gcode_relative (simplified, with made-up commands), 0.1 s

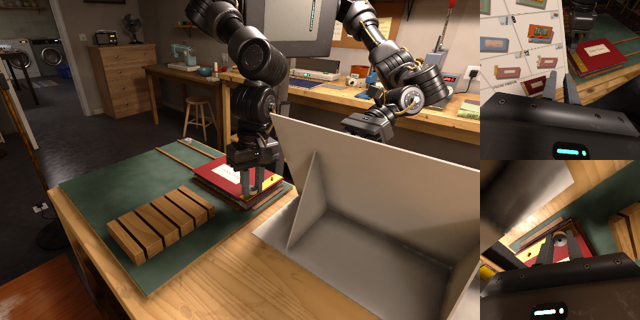R 664 -267 55, 1 0 -100, 27 -96 0, 25. L 665 -67 135, 20 -86 -48, -98 -14 -15, 15. Base. Camera 1156 -391 413, -86 17 -48, 19 98 0

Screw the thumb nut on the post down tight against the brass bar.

T1 G91 G1 X0.4 Y0.0 Z0.6 A0.0 B0.0 C-11.4 S15.4
